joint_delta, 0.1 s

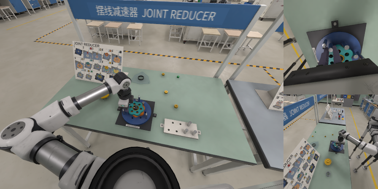R joints -66 87 92 126 94 90 46, 631 22 868, 0 0 -100, 97 -26 0, 15. Torso joints 634. Base. Head -9 49. Camera 247 -12 1422, 65 -10 -75, -15 -99 0

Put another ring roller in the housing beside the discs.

R499498504499504498502485
